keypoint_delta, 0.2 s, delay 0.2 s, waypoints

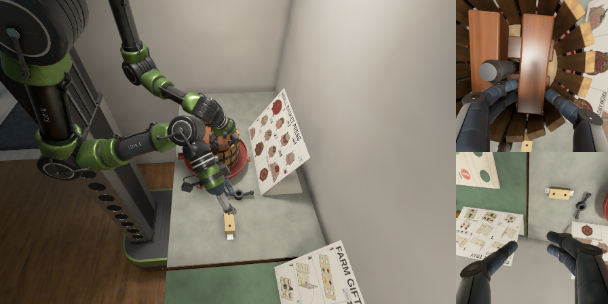R 11 608 315, 41 91 -11, -21 21 96, 46, tips 0 -32 146, 12 32 147, -12 31 146. L -12 777 675, -4 99 14, 100 2 8, 42, tips 0 29 144, 12 -30 147, -12 -30 146. Base. Camera 950, 1 78 63, 100 -1 0

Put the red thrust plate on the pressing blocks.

R500500500498500505500498496i500500500m500500500 L500475500t500500500i500500500m500500500 B501500500
